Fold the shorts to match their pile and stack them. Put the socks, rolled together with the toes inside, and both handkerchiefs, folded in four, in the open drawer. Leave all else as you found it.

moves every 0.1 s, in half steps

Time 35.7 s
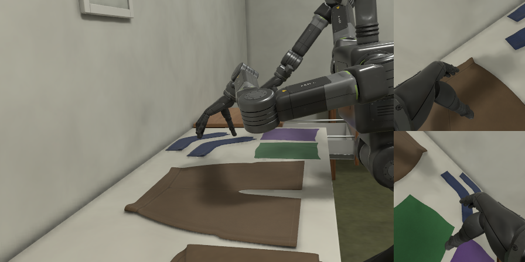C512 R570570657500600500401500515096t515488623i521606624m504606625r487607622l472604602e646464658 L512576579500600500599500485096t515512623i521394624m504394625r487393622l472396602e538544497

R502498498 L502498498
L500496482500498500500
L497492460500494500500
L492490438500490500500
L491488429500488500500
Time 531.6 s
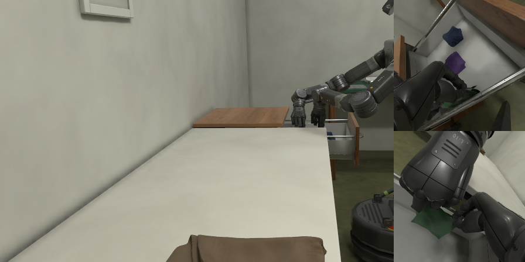C512 R636623769499598481470482406000t515537626i525550626m507551626r489543556l478542551e710569834 L658623762488598486472483406000t515464626i524452625m508450627r490457556l478458551e680575674

R502506502498498500500 L502506502498500500500
R502514504496498502500 L504514503496500500500
R503520506494500503500 L505520505494500503500
R503520510492500503500 L505520507492500503500
R505518511492500503500 L505518511492500503500
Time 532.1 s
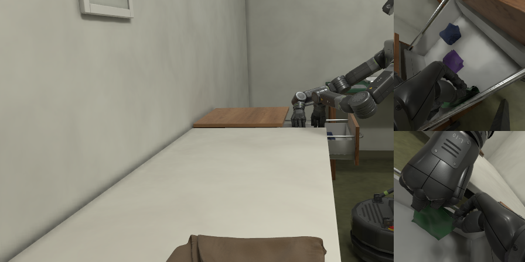C512 R636627770498597477471478407000t515537626i525550626m507551626r489543556l478542551e711572833 L659627763487597482472479406000t515464626i524452625m508450627r490457556l478458551e680576677

R506516515494500503500 L506516515494500503500
R507514521494500503500 L509512521494500503500
R509510525494500503500e512504513 L509512527494500503500
R512512531494500503500e512504517 L512510529494498503500
R512512533494500503500 L512512529494498503500
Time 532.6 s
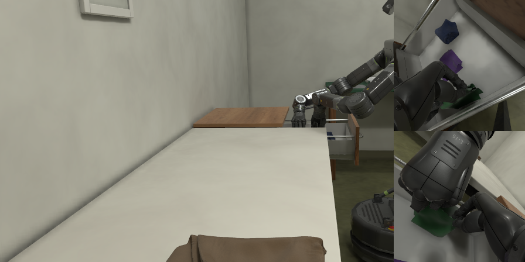C512 R638631775495596472472472408000t515537626i525550626m507551626r489543556l478542551e715574836 L660631768485596476473473408000t515464626i524452625m508450627r490457556l478458551e679577684

R512514529494500501500 L512514529496500502500
R509514525496500500500 L509514527496500502500
R509516523496500502500 L509514523496500502500
R509516521496500502500 L508514519496500502500
R506514519 L508516517
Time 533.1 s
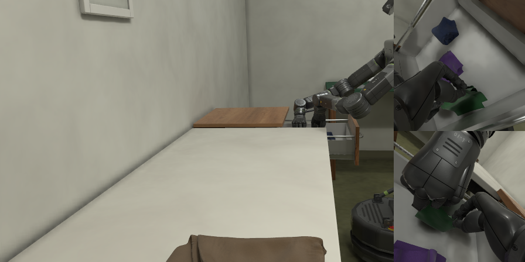C512 R640635782494595468473468409000t515537626i525550626m507551626r489543556l478542551e718577837 L662635775483595472474469409000t515464625i524452625m508450627r490457556l478458551e679579692

R506514515498500500500 L508516517496500500500
R506514513496500502500 L506514515
R505512511 L505510511498500502500
R503504508 L505506505
hold
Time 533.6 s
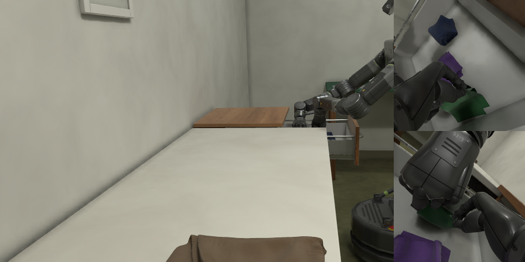C512 R641639785493594466473465410000t516537626i525550626m507551626r489543556l478542551e719579837 L664639778482594470474466410000t515464625i524452625m508450627r490457556l478458551e680580697

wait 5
R500498498 L500498498
hold
hold
hold
R505498505498500500500 L505498505498500500500
